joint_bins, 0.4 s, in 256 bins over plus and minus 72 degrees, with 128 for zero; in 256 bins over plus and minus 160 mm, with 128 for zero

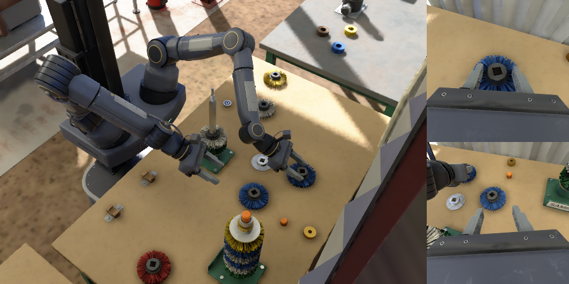R joints 4 20 12 118 -145 6 -62, 549 -129 858, 73 31 -60, 39 -92 0, 55. L joints -1 64 25 75 61 -52 103, 735 105 758, 80 23 -55, 27 -96 0, 55. Torso joints 345. Base. Camera 971 -731 1894, -37 52 -77, 81 59 0

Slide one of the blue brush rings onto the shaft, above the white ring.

128 128 128 128 128 128 128 128 128 128 128 128 128 128 128 58 128 128 128 128
